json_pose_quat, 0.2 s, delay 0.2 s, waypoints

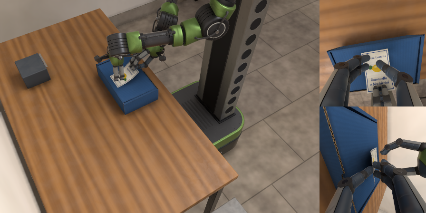R 436 -1 109, 88 1 -48, 48 1 88, 0, tips 0 -6 144, 12 7 146, -12 7 146. L 521 5 114, 4 -1 -100, -26 -96 0, 13, tips 0 16 146, 12 -14 146, -12 -14 147. Base. Camera 857 865 1099, -32 -51 -80, -85 53 1
{"right": {"position": [0.436, -0.001, 0.109], "rotation": [0.359, 0.605, 0.611, 0.362], "gripper": 0.000, "thumb": [0.000, -0.006, 0.144], "index": [0.012, 0.007, 0.146], "middle": [-0.012, 0.007, 0.146]}, "left": {"position": [0.521, 0.005, 0.114], "rotation": [0.003, 0.991, -0.133, 0.023], "gripper": 0.013, "thumb": [0.000, 0.016, 0.146], "index": [0.012, -0.014, 0.146], "middle": [-0.012, -0.014, 0.147]}, "base": [0.000, 0.000, 0.000]}

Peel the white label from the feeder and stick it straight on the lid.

{"right": {"position": [0.437, -0.002, 0.105], "rotation": [0.346, 0.613, 0.618, 0.350], "thumb": [0.000, 0.001, 0.141], "index": [0.012, -0.001, 0.142], "middle": [-0.012, -0.001, 0.143]}, "left": {"position": [0.520, -0.003, 0.085], "rotation": [0.002, 0.991, -0.133, 0.028], "thumb": [0.000, 0.016, 0.145], "index": [0.012, -0.015, 0.146], "middle": [-0.012, -0.015, 0.147]}}
